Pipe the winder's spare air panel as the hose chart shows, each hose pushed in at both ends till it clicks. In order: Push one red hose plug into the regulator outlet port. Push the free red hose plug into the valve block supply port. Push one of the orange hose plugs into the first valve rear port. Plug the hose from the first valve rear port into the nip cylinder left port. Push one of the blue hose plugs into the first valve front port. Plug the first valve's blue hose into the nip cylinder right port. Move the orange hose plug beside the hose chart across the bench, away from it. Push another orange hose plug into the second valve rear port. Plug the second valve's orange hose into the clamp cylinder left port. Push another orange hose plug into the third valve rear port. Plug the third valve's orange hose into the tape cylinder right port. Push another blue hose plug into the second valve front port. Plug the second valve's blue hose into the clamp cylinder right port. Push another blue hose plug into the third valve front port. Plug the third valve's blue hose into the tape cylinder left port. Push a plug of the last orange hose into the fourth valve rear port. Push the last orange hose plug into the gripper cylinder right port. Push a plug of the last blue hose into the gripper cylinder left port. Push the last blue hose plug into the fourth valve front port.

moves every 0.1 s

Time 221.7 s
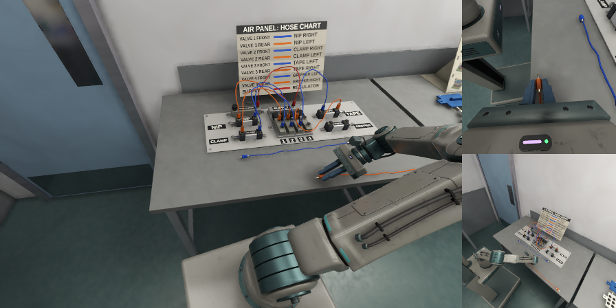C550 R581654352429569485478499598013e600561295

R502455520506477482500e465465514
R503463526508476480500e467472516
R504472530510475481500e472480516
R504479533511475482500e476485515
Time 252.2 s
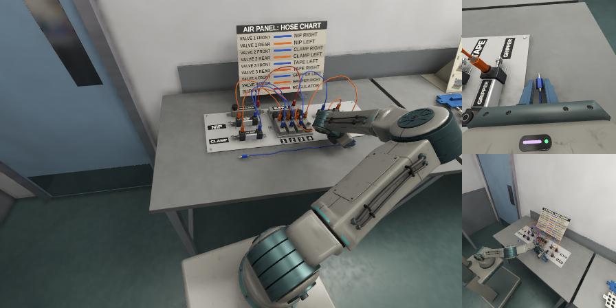C550 R630663400575564517521500402014e597576320

hold
R500503498
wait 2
R500488497499501502500
R499471494499503503500
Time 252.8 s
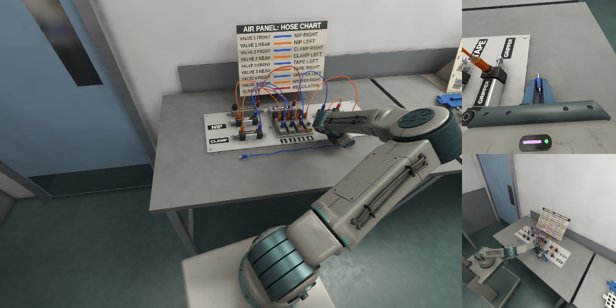C550 R630663399575564516521500402013e597574319

R496452489499506505500e493470482
R492446480498509508500e492466475
R487447468498512512500e491463468
R482452456499514514500e489461462
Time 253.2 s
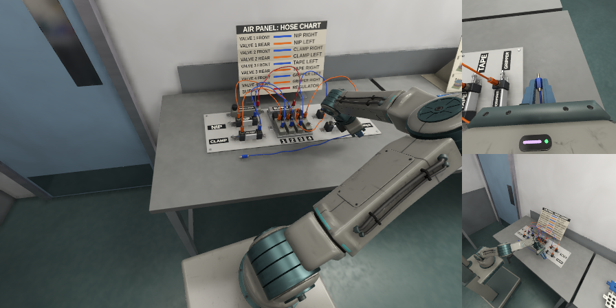C550 R627645394571570509512500401013e593561310

R478460446500516515500e488463457
R475468440500518517500e488467453
R473477436501520519500e488472450
R473482434502521520500e488475446
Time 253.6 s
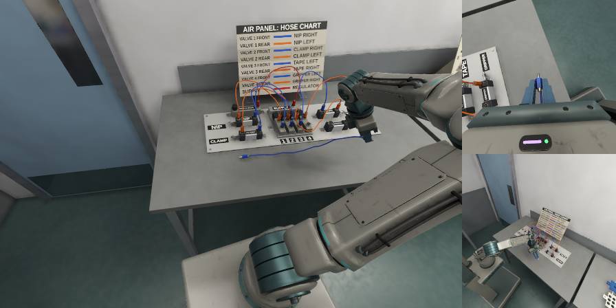C550 R617629369551586494487501401013e588547291

R475484433504522520500e485478441
R479482433506522520500e483481436
R487476435507522520500e482487433
R498470441508522520500e484495436
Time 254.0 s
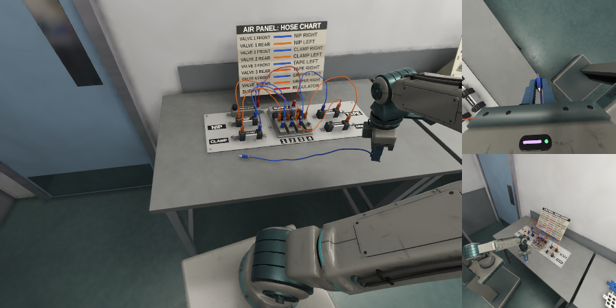C550 R609621343524597490458501409013e582539266

R516464461510522519500e497505453
R532462486511522518500e512514476
R537473520513522517500e528521504
R531490547514522515500e536525523
